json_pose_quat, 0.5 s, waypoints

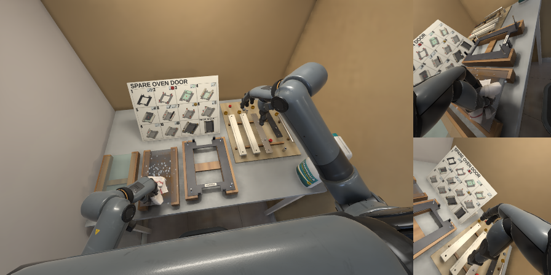R 501 -240 249, 0 0 -100, 94 34 0, 85, tips 17 -4 123, 28 97 125, 6 97 125, -17 97 121. L 320 179 26, 1 0 -100, -76 64 -1, 0, tips 18 -35 125, 24 -52 125, 6 -50 126, -13 -47 121. Base. Camera 119 -11 675, 57 -8 -82, -14 -99 0
{"right": {"position": [0.501, -0.240, 0.249], "rotation": [0.002, 0.575, 0.818, 0.000], "gripper": 0.085, "thumb": [0.017, -0.004, 0.123], "index": [0.028, 0.097, 0.125], "middle": [0.006, 0.097, 0.125], "ring": [-0.017, 0.097, 0.121]}, "left": {"position": [0.320, 0.179, 0.026], "rotation": [0.003, -0.422, 0.907, -0.002], "gripper": 0.000, "thumb": [0.018, -0.035, 0.125], "index": [0.024, -0.052, 0.125], "middle": [0.006, -0.050, 0.126], "ring": [-0.013, -0.047, 0.121]}, "base": [0.000, 0.000, 0.000]}

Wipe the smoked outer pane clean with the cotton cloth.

{"right": {"position": [0.503, -0.240, 0.248], "rotation": [0.001, 0.575, 0.819, -0.001], "thumb": [0.017, -0.004, 0.124]}, "left": {"position": [0.407, 0.175, 0.023], "rotation": [0.001, -0.421, 0.907, 0.001], "thumb": [0.023, -0.076, 0.103], "index": [0.022, -0.028, 0.114], "middle": [0.006, -0.037, 0.118], "ring": [-0.012, -0.048, 0.121]}}
